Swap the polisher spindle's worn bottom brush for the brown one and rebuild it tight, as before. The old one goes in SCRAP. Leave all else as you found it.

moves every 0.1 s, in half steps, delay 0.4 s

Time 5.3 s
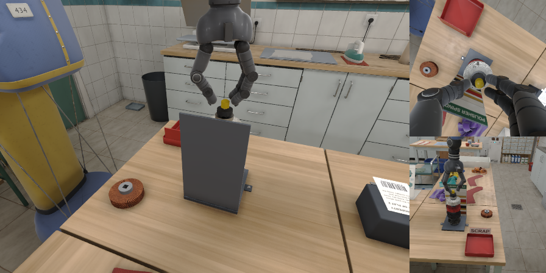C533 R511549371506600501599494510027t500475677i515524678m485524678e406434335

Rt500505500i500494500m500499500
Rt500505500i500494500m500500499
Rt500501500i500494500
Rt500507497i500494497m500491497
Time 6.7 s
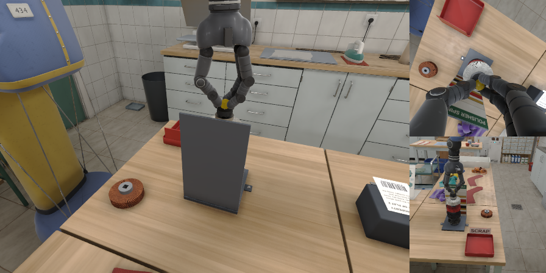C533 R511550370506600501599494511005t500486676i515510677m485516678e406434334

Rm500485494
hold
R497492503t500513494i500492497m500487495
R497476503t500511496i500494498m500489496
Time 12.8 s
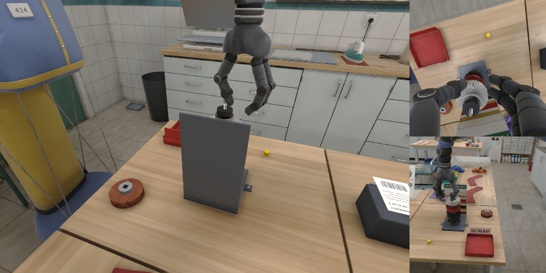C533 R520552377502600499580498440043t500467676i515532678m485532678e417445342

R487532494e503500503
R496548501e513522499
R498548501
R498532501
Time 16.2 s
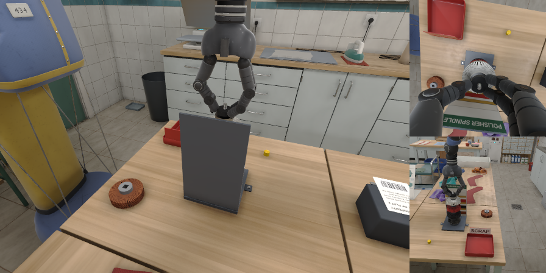C533 R511555370500600500600500496024t500477675i515524677m485522677e411436339

R501492504500396500500e507470533
R501492504500396500500e509472534
R499492504500400500500e509474534
R499492504500404500500e509476534
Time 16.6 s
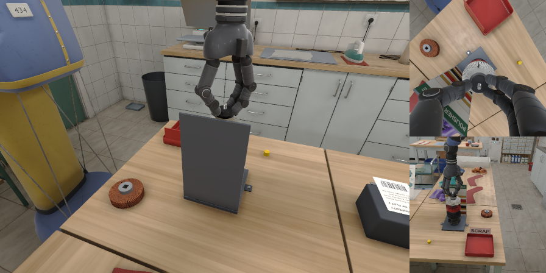C533 R512555370500600500575500566023t500477675i515524677m485522677e411429344

R499492504500406500500e510488524
R499492504500404500500e509500511
R499492504500406500500e509508505
R498492506500406500500e509508505
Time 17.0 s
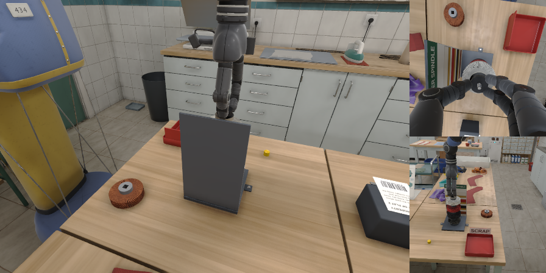C533 R512555370500600500508500600023t500477675i515524677m485522677e411422351

R496492505500406500500e509508505
R496492505500404500500e509508505
R497492503500406500500e510508503
R497492503500406500500e510508503
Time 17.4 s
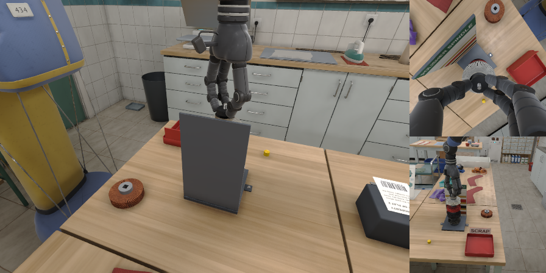C533 R513555370500600501441500581023t500477675i515524677m485522677e411421352

R497492503500406500500e510510503
R495492503500406500500e507508504
R495492503500406500500e508508502
R496492501500406500500e508508502
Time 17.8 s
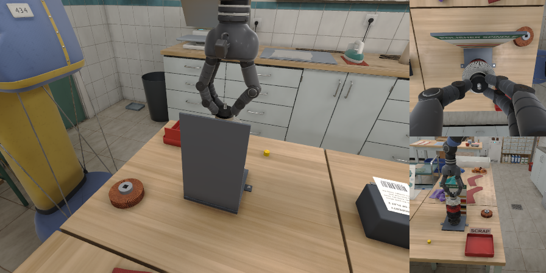C533 R513555370500600501403500522023t500477675i515524677m485522677e411421352

R496492501500406500500e508508502
R496492501500406500500e508508502
R496492501500406500500e508508502
R496492499500406500500e508508502
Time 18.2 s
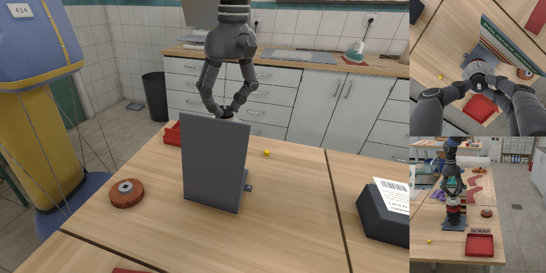C533 R513555371500600501412500453023t500477675i515524677m485522677e411421352

R498492499500406500500e508508502
R498492499500406500500t500533483i500473489m500474489e508508502
R498492499500418500500t500516494i500487496m500488496e507516491
R498492499498432499500t500499500i500501500m500500501e505524483
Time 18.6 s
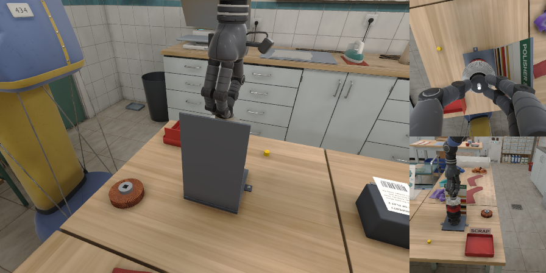C533 R512555371500600501464501407023t500477675i515524677m485522677e411421352

R500494500498474499500t500498500i500501500m500501500
R499494502500526500500t500498500i500503500m500503500
R499496502500566500500t500498499i500504499m500504499
R499498502500590500500t500498499m500503499
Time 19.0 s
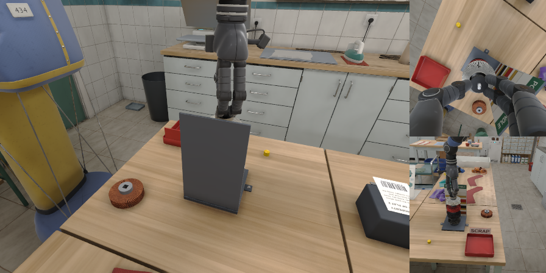C533 R512555371500600500528500404025t500476675i515524678m485522677e411422350

R499500504498600499500i500502500
R499498502498602499500t500499500
R499498502500602500500m500502500
R499496502500602500500t500498501i500501501m500503501
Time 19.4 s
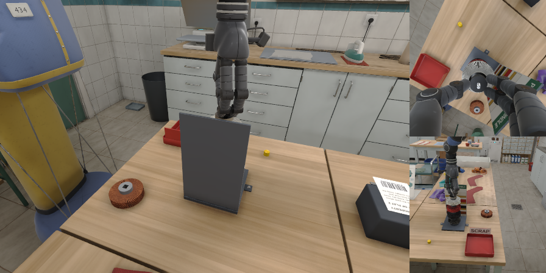C533 R512554371500600500503500400032t500472675i515528677m485526677e411427346

R499498504498602499500e508536486
R499498504498600499500t500498501i500501500
R499496502498598499500t500498501i500501500m500501500
R500496500500598500500m500501500e507532490
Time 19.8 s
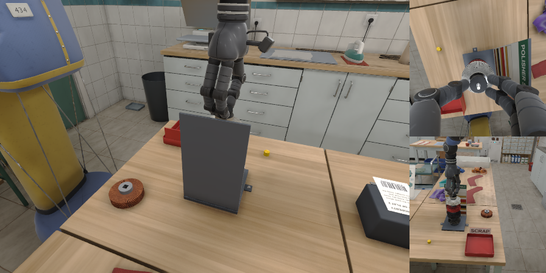C533 R512554370500600501432500427035t500471675i515529677m485528677e411436340

R498498501500598500500
R497496503498598499500
R498498501498596499500
R498498501498598499500e509532492
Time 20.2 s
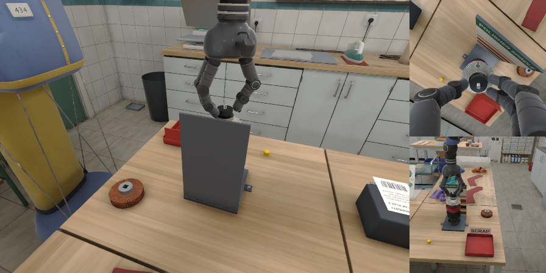C533 R513554370500600500400500493039t500469676i515530678m485530678e412442337

R498498501500598500500
R497498503500598500500e506528493
R497496503500598500500
R497496503498598499500
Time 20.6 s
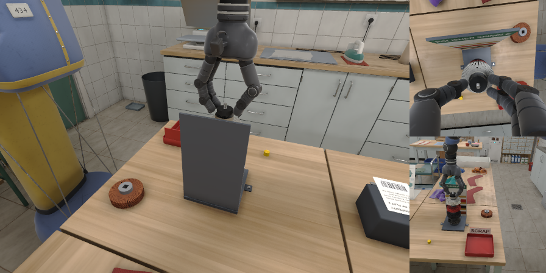C533 R513554370500600500422500562040t500468676i515531678m485531678e412448333

R496498501498598499500e505524495
R497498503500598500500
R496496505500598500500
R497498503498598499500e508522500
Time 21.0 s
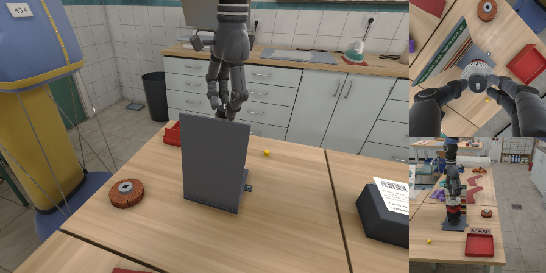C533 R512554370500600500485500599040t500468676i515531678m485531678e412453331

R497498503498596499500e504510501
R496496505500592500500e505506504
R496496505500592500500e505504504
R497496503500594500500e505504504
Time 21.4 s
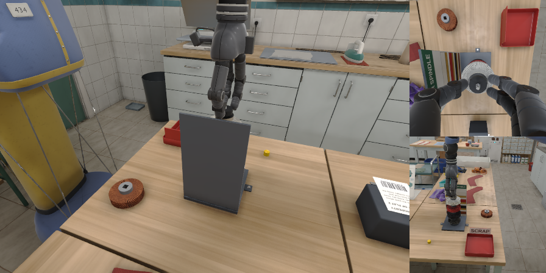C533 R512554370500600500556500583040t500468676i515531678m485531678e412457330

R497496503498594499500e505506504
R497498503498594499500e505506504
R498498506500592500500t500503500i500497500m500497500e503502503
R499496504500580500500t500505500i500495500m500496500e504486509
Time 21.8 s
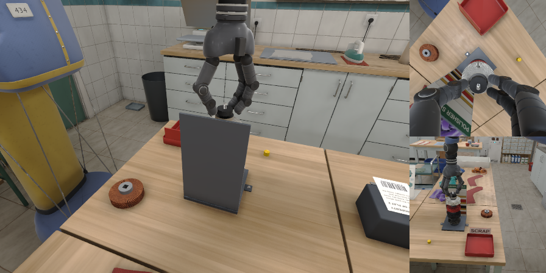C533 R512554370500600500596500527040t500468676i515531678m485531678e412457330

R499496504498564499500m500496500e501464517
R499494504499538498500t500504500i500495500m500496500e502468515
Rt500504500i500499500m500496500
R498496501500502500500t500500501m500501500
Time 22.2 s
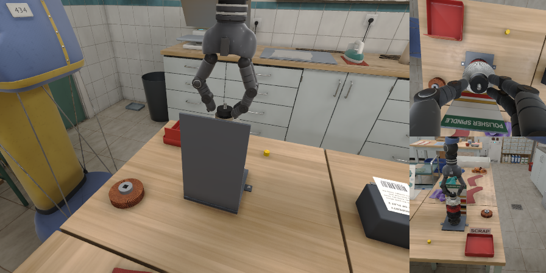C533 R512555370500600500591501459037t500470676i515529678m485529678e413455331

R498498501t500513495i500489496m500490497
Rt500525489i500479493m500481493
Rt500525488i500479492m500480493
R498496501500488500500t500529486i500476491m500478492e502492507
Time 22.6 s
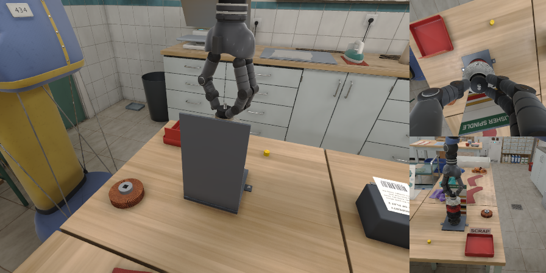C533 R512554371500600500579500438030t500474677i515526678m485526678e412450332

R498494501500466500500t500531485i500474490m500476491e503470518
R498494501500442500500t500528487i500477491m500479492
R498494499500420500500t500530485i500475490m500477491e502476515
R498494499502408501500t500532485i500474490m500476491
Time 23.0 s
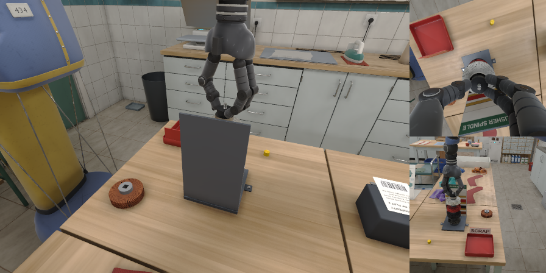C533 R512555371500600500580500439025t500476675i515524677m485524677e412449333

R500494500502408501500e504480516
R500494500500412500500t500531485i500475490
R500494500500414500500
R500494500500408500500t500530485m500478491
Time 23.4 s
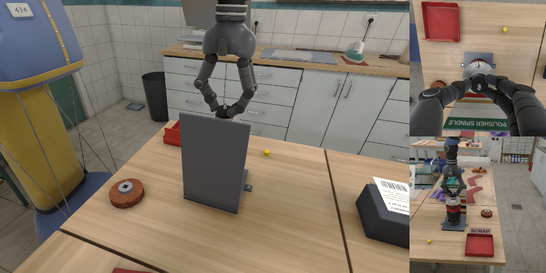C533 R512555370500600500599500483025t500476675i515524677m485523677e411443335

R501494502500402500500
R501494502499400502500
R501494502500398500500e509474527
R501494502500398500500
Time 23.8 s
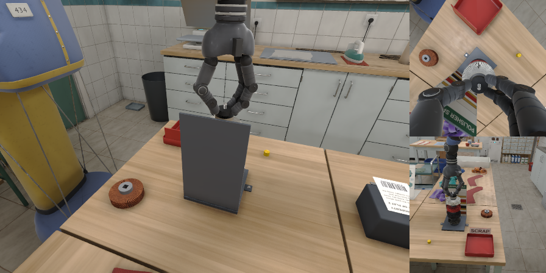C533 R512555370500600500587500549024t500476675i515524677m485523677e411438338

R501494502500400500500
R501494504500398500500t500531484m500477491e508472531
R501494504500396500500
R501494504500396500500
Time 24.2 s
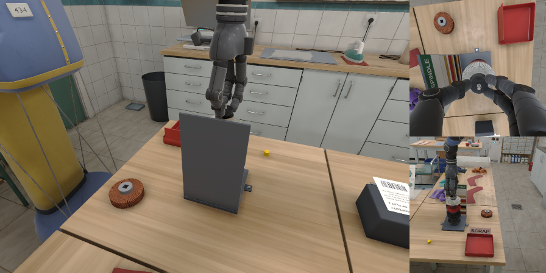C533 R512555370500600500529500596024t500476675i515524677m485523677e411432342

R501494504500398500500e508474536
R500494506500404500500t500532484i500474489
R498494506500406500500m500476490e507490519
R498494506500406500500e507504504
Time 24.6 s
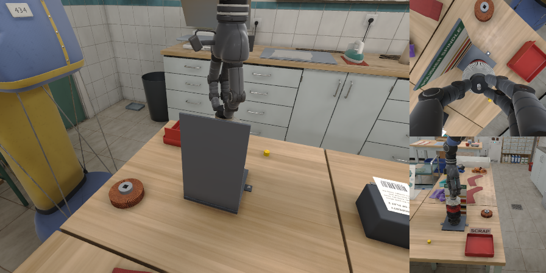C533 R512555370500600501454499589024t500477675i515524677m485523677e411425348

R496494505500406500500e506508500
R496494505500406500500e506508502
R496494505500406500500e506508502
R496494505500406500500e506508500
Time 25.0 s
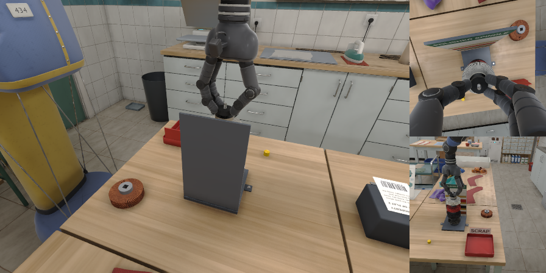C533 R513555370500600501407499536024t500477675i515524677m485523677e411421353

R495494505500408500500e506508500
R495494505500408500500e506508500
R495494503500406500500e506508502
R495494503500406500500e506508500
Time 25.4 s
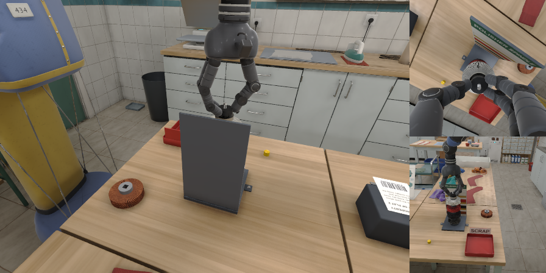C533 R513555370500600500406500466024t500477675i515524677m485523677e411421353

R495494503500408500500e506510500
R496494501501408502500e506510500
R496494501501410502500t500523490i500481493m500483494e507512498
R496494501500424500500t500507498i500494499m500495499e504522485
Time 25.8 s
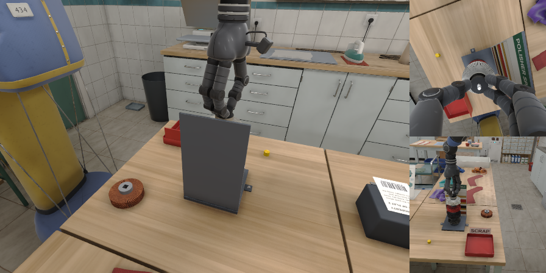C533 R513555371500600500451500413024t500477675i515524677m485523677e411420353

R496494501500446500500t500499500i500501500m500501500e505526483
R498496501500496500500t500498500i500502500m500502500
R498496501500542500500t500498500i500503500m500503500
R499496502500576500500t500498500i500503500m500504500
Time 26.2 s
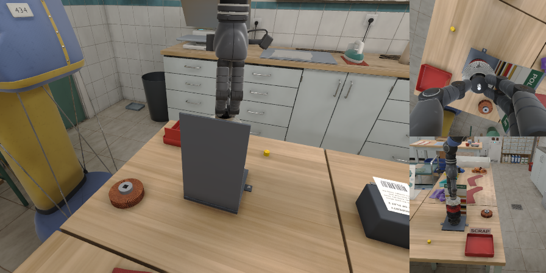C533 R512555371500600500516500401025t500476675i515524677m485523677e411422351

R501498502498596499500
R501500502498604499500t500499499
R499500504500602500500i500501500
R499498504500602500500t500498500i500502500m500501500
